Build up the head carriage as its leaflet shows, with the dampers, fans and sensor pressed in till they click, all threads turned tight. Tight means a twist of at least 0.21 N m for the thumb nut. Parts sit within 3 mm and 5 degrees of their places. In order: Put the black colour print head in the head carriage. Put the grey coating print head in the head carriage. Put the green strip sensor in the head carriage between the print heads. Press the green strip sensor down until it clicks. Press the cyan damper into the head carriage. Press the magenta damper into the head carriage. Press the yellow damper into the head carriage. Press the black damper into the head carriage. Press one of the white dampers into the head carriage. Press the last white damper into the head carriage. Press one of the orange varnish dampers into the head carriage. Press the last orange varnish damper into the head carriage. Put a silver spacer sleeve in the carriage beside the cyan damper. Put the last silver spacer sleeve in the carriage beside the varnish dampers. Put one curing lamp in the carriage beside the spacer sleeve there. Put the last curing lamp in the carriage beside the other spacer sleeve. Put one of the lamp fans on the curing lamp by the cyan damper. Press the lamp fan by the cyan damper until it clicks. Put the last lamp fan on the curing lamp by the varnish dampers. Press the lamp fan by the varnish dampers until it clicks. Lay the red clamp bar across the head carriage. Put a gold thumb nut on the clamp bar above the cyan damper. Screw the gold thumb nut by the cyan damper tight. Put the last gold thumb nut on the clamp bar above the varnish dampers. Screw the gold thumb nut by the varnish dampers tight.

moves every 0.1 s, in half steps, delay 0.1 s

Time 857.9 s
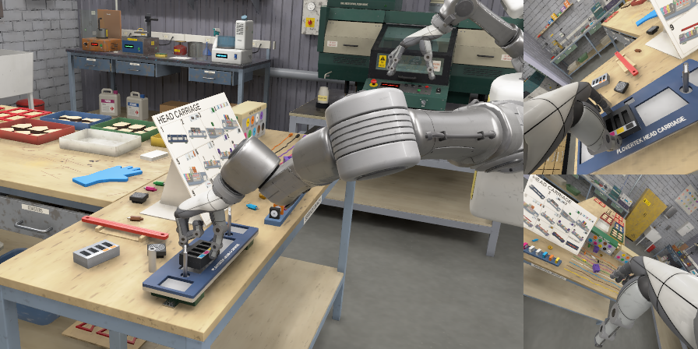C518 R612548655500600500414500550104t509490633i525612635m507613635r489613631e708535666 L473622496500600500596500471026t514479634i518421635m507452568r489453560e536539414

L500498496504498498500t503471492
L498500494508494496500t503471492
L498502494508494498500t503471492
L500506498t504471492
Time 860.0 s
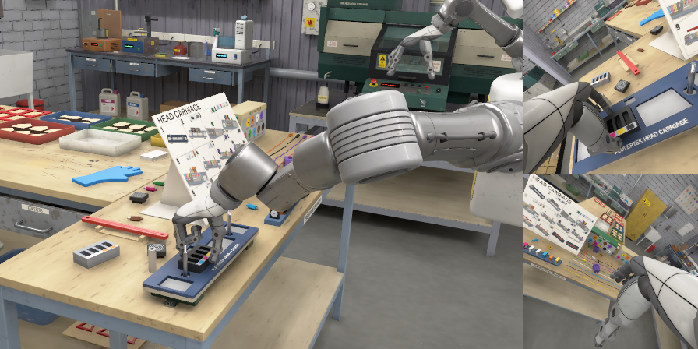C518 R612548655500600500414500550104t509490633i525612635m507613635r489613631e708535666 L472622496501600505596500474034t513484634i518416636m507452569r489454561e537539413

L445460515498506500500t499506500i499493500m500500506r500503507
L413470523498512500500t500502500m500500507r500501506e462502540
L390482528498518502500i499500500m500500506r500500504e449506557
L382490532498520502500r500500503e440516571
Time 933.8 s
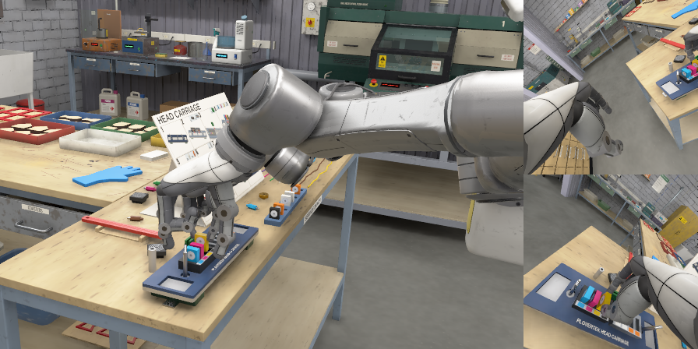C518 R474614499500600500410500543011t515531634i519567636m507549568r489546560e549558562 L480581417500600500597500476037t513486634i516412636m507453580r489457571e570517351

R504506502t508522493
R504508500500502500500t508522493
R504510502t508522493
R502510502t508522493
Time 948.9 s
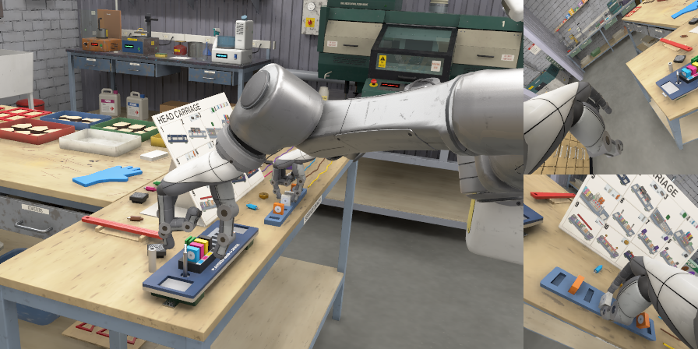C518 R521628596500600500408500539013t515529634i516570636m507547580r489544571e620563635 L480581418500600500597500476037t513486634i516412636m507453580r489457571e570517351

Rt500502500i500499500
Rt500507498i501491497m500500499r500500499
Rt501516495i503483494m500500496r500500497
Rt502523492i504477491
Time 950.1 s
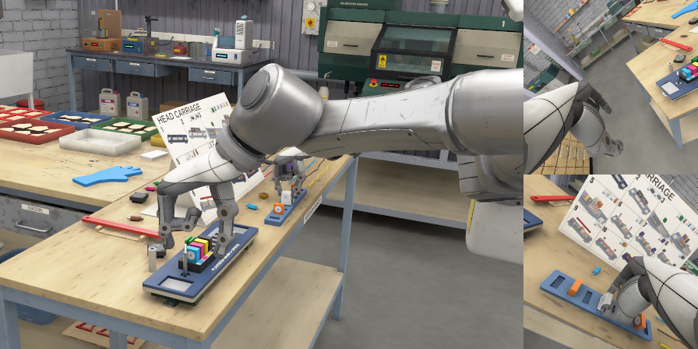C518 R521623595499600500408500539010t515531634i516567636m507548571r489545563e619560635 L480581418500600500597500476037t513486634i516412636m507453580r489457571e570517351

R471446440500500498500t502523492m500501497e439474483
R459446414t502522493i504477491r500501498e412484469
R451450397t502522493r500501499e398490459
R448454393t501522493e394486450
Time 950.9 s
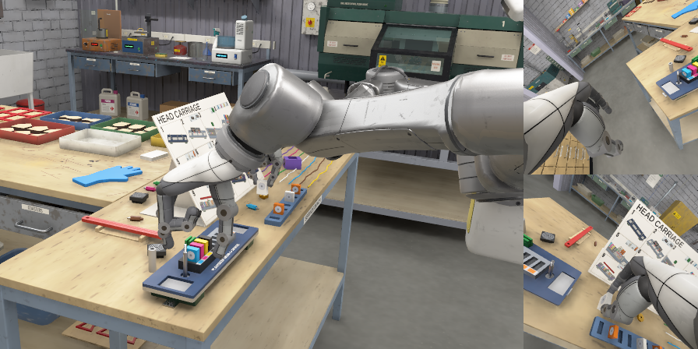C518 R501604556501600500409501540011t515531634i516567635m507549568r489546560e581553616 L480581417500600500597500476037t513486634i516412636m507453580r489457571e570516351

R448476389t502523492e410490413
R448482389t502523492e417492407
R448490389500502502500t502523492e423496400
R448500389t501523493e428502394
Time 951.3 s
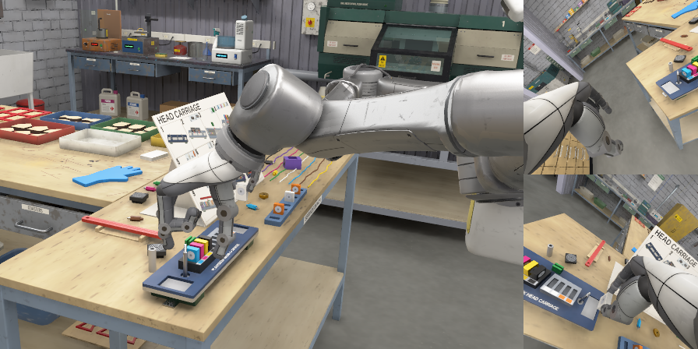C518 R489601533501600500409501541010t515531634i516567635m507549568r489546560e563551597 L480581417500600500597500476037t513486634i516412636m507453580r489457571e570517351

R451518395t501523493e439512397
R457536410t501523493
R471548438t501523493
R484550467t501523492
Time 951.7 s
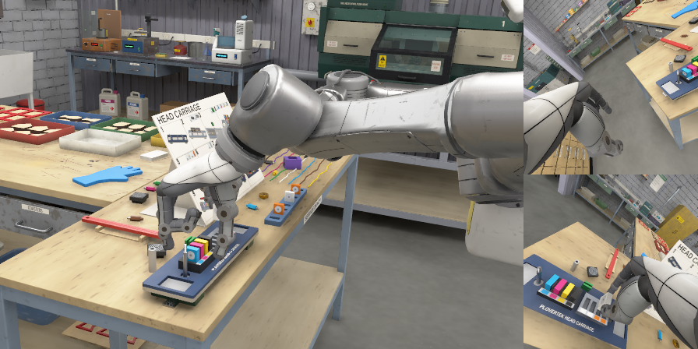C518 R480608513501600501409501542011t515531634i517567635m507549568r489546560e553555578 L480581417500600500597500476037t513486634i516412636m507453580r489457571e571517351

R495542490t501523492
R502528500t501523492
R504512500t501523493
Rt501523493
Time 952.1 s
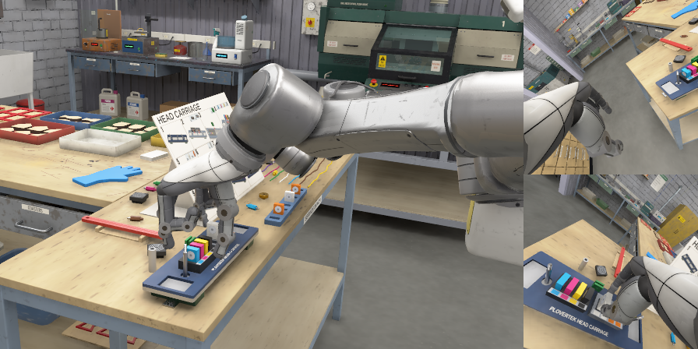C518 R479614512500600500409500541011t515531634i516567635m507549568r489546560e553559576 L480581418500600500597500476037t513486634i516412636m507453580r489457571e571517351

Rt501523493
Rt501523493
Rt501523492
Rt501523492
R504498502t501523492
Rt501523493
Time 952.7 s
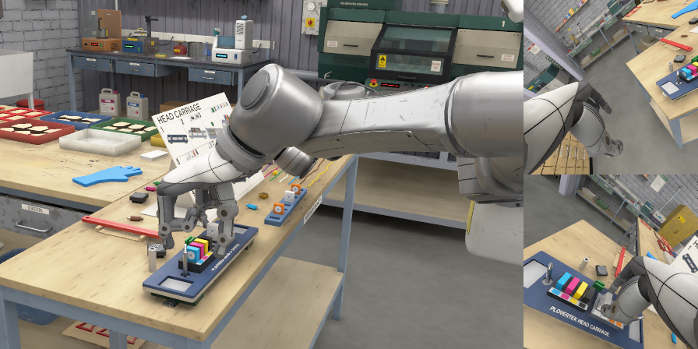C518 R479614512500600500409500541011t515531634i516567635m507549568r489546560e553560576 L480581417500600500597500476037t513486634i516412636m507453580r489457571e571517351

Rt501523493
R502498502t501523493
Rt501523493
Rt501523492
Rt501523492
R502500502t501523492
R502502504t501523493
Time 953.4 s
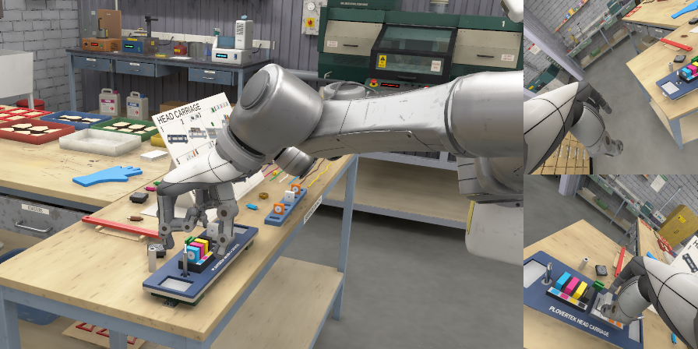C518 R479614512500600500409500541011t515531634i516567635m507549568r489546560e553560576 L480581417500600500597500476037t513486634i516412636m507453580r489457571e571517351

R502506502t501523493
R502508502t501523493
R502510500t501523493
R502510500t501523492
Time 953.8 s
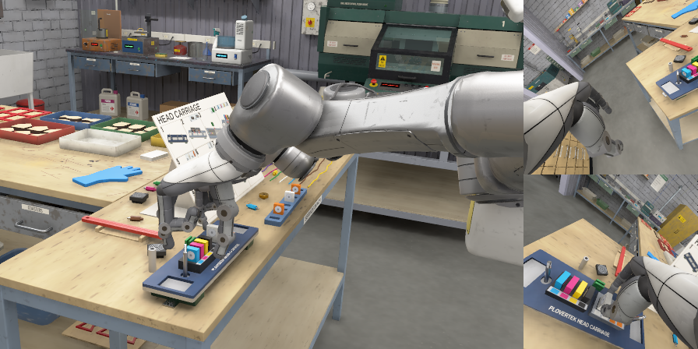C518 R478616513500600500409500541011t515531634i517567635m507549568r489546560e553561576 L480581417500600500597500476037t513486634i516412636m507453580r489457571e571517351

R504510500500500502500t501523492
R504506502t501523492
R502502502t501523493
Rt501523493
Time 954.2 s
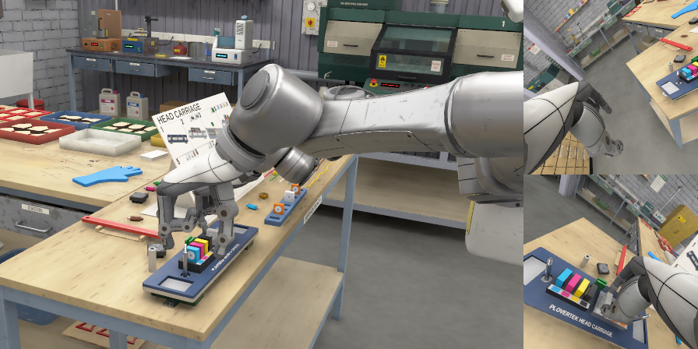C518 R478618512499600500409499541011t515531634i517567635m507549568r489546560e553562576 L480581417500600500597500476037t513486634i516412636m507453580r489457571e571517351

Rt501523493
Rt501523493
R504504500t503535486i507467484r500500501
R506508500t505546476i509457474
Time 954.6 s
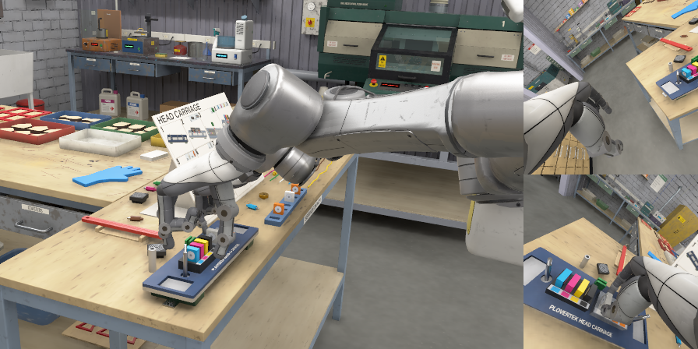C518 R478618512499600500409499541011t515531634i517567635m507549568r489546560e553562576 L480581417500600500597500476037t513486634i516412636m507453580r489457571e570517351

R506514500t505547476i509456474e502504500
R508522500t506547476i510455473e502508500
R508528500t505544478i510453472r500500499
R506532502t506543477i510452472
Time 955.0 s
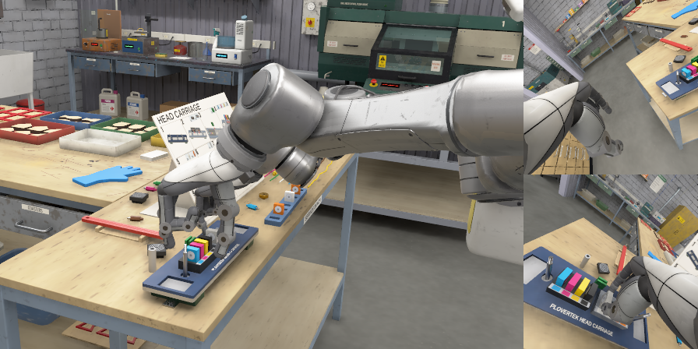C518 R479619512498600500409498541008t516535633i517570635m507549568r489546561e553562577 L481580417500600500597500476037t513486634i516412636m507453580r489457571e570517351

R504536502t505542478
Rt505542478i510451473
Rt505542478
Rt505542478
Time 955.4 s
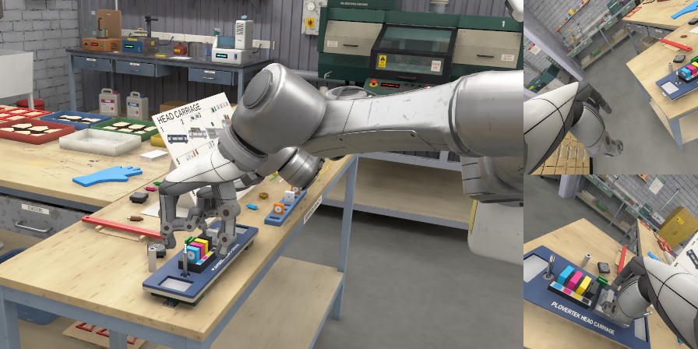C518 R479619512497600500409497541007t516536632i516571635m507549568r489546560e553563576 L481580417500600500597500476037t513486634i516412636m507453580r489457571e570517351

Rt505542478
R502522504t502523492i504473491
R500504504t500499500i500499500
R500494504i500501500
hold
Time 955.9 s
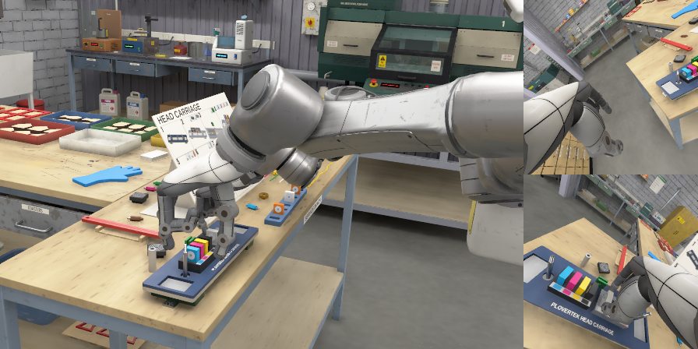C518 R479619512499600500409499541011t516532633i516571635m507549568r489546560e553562577 L480581417500600500597500476037t513486634i516412636m507453580r489457571e570517351

R504488502t500502499i500502500
R504474502t500501499i500502500
R511460517t499497500i500505500m500500501r500500501
R522454541t498489501i500509500m500499506r500498505e514472539
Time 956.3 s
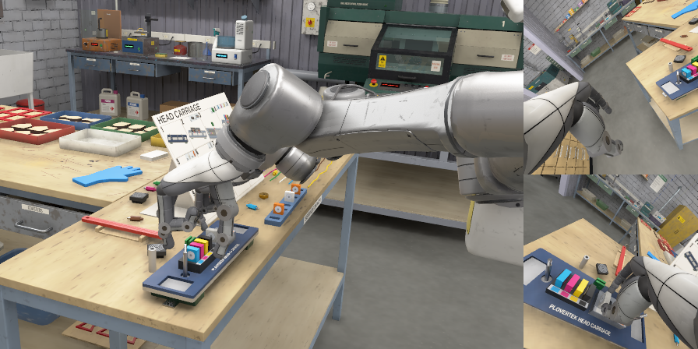C518 R480614514499600500409499541013t516532632i516574635m507549568r489546560e554560578 L480581417500600500597500476037t513486634i516412636m507453580r489457571e571517351

R536460572i500507500m500498508r500497507e528472568
R551472599i500503500m500498508r500497507e547482593
R558486615m500500506r500499506e561492603
R560490619500498498500m500500504r500500504e569492602
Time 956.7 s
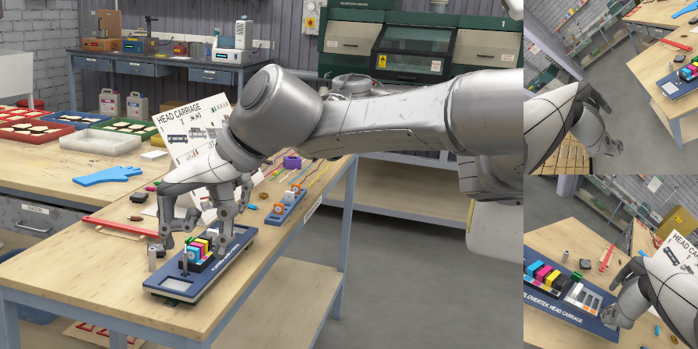C518 R489608532498600500409498541025t514522633i516581635m507546577r489543568e563556597 L480581418500600500597500476037t513486634i516412636m507453580r489457571e570516351

R560498617e579494598
R560500619t500500501m500500502r500500502e585494593
R560504619r500500501e594500587
R560510619500498498500e598502579
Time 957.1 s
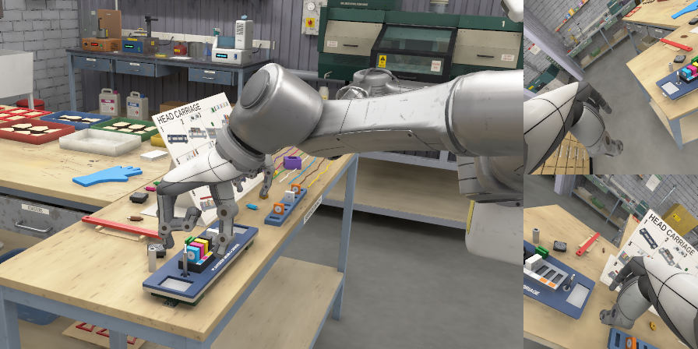C518 R501608557499600500409499540026t514521634i516580635m507547580r489543571e582555617 L480581417500600500597500476037t513486634i516412636m507453580r489457571e571517351

R560512619e600494571
R560514617
R558518615
R558522615
